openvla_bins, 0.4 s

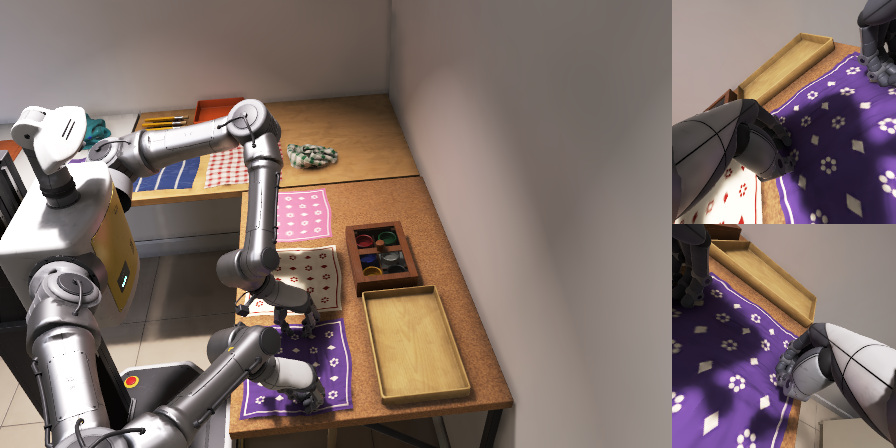R -78 372 1158, 4 78 63, 100 -8 4, 0, tips 19 52 127, 24 62 132, 6 65 133, -11 68 131. L -93 255 1300, 4 78 63, -100 8 -4, 19, tips 16 -35 133, 24 -68 135, 6 -71 135, -11 -70 132. Base. Camera 1805, -4 -78 -63

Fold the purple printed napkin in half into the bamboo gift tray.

128 128 128 128 128 128 69 126 107 135 130 142 133 128 137 132 128 132 128 129 126 126 128 128 128 23 128 123 127 128 131 127 128 130 127 128 129 128 128 128 128
